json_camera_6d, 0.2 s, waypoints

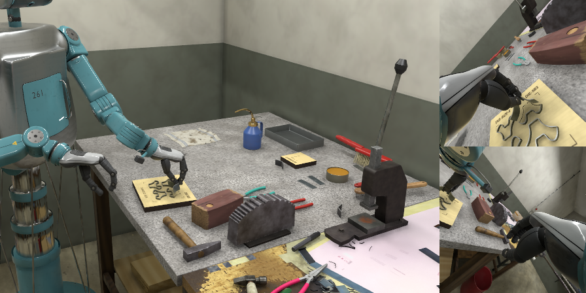R -315 115 1311, 43 88 19, 89 -39 -24, 24, tips 15 27 124, 24 67 125, 7 66 125. L -136 111 1560, 19 89 42, -93 30 -22, 0, tips 14 -39 125, 24 -51 125, 6 -50 126. Base. Camera 717, 2 -94 -35
{"right": {"position": [-0.315, 0.115, 1.311], "rotation": [0.137, -0.270, 0.953, 0.891, -0.386, -0.238], "gripper": 0.024, "thumb": [0.015, 0.027, 0.124], "index": [0.024, 0.067, 0.125], "middle": [0.007, 0.066, 0.125]}, "left": {"position": [-0.136, 0.111, 1.560], "rotation": [0.322, 0.346, -0.882, -0.927, 0.305, -0.219], "gripper": 0.000, "thumb": [0.014, -0.039, 0.125], "index": [0.024, -0.051, 0.125], "middle": [0.006, -0.050, 0.126]}, "base": [0.000, 0.000, 0.000]}

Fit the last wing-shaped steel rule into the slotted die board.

{"right": {"position": [-0.315, 0.115, 1.311], "rotation": [0.137, -0.270, 0.953, 0.891, -0.386, -0.238], "gripper": 0.025, "thumb": [0.015, 0.028, 0.124], "index": [0.024, 0.067, 0.125], "middle": [0.007, 0.066, 0.125]}, "left": {"position": [-0.134, 0.120, 1.562], "rotation": [0.314, 0.367, -0.876, -0.928, 0.311, -0.203], "gripper": 0.000, "thumb": [0.015, -0.047, 0.122], "index": [0.023, -0.047, 0.124], "middle": [0.006, -0.046, 0.124]}, "base": [0.000, 0.000, 0.000]}
